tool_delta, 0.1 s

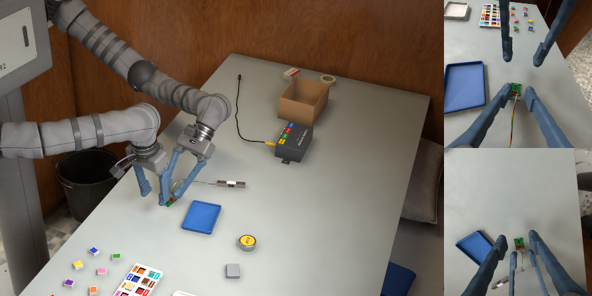R -135 1049 1249, 10 98 14, -82 0 57, 44. L -95 1083 1308, -43 65 -62, -82 0 57, 26. Camera 1113, 2 58 81, 100 -4 0

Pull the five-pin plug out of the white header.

R500500500 L496499505499499501499
